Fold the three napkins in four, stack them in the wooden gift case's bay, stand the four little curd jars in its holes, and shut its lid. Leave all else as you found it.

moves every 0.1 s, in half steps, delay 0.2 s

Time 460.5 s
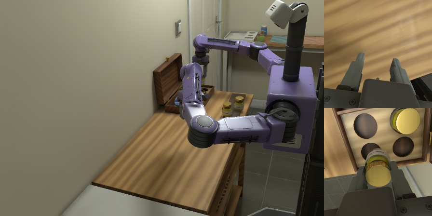C526 R546684713500600499408501538043e623638679 L517673566491599514584500555049e525641477

R436516524
R451528518
R470534512
R486534508
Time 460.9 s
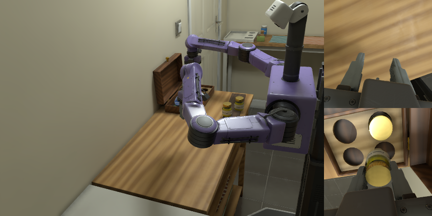C526 R533686717500600499408501538043e603638672 L517673566491599514584500555049e525641477

R496524505
hold
hold
hold
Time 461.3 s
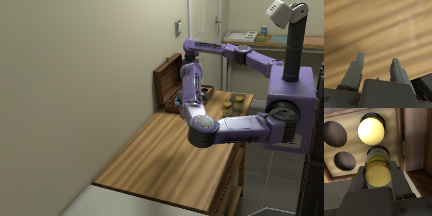C526 R531691718500600500408500538043e600640671 L517673566491599514584500555049e525641477

hold
R502500499
R501504502
R501506502
R501508502
R500510500
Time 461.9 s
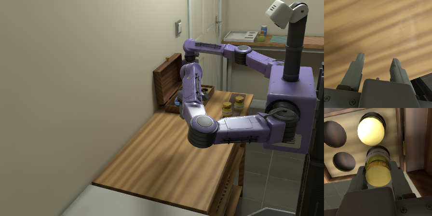C526 R531691718500600500408500538043e600640671 L517673566491599514584500555049e525641477

R500512500
R502512499
R502510499
R502510499
